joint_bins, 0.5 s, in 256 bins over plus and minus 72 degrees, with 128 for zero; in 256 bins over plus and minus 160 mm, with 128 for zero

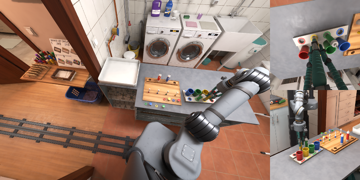R joints 0 17 59 67 -17 63 85, 670 -143 110, 0 0 -100, -87 49 0, 25. Torso joints 822. Base. Camera -5 207 839, 41 29 -87, 57 -82 0

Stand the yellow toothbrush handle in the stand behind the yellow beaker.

128 128 130 128 129 125 129 38 128 128 128 128
